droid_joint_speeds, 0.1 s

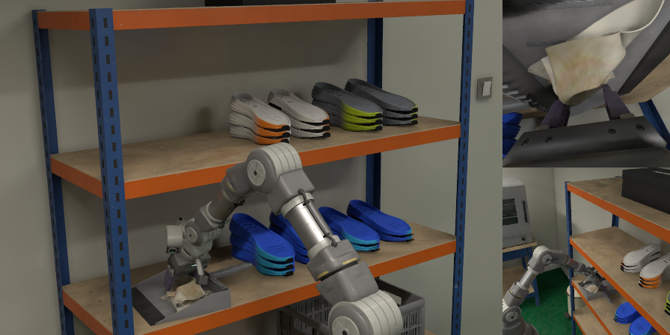R joints -9 36 -3 96 -9 11 14, 681 57 887, 60 0 -80, -1 100 0, 60. Torso joints 7. Camera -920 896 1603, 81 -54 -22, -56 -83 -3

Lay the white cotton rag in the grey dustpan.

[-0.03, -0.40, -0.04, 0.39, 0.00, -0.12, 0.01, 0.28, 0.000]
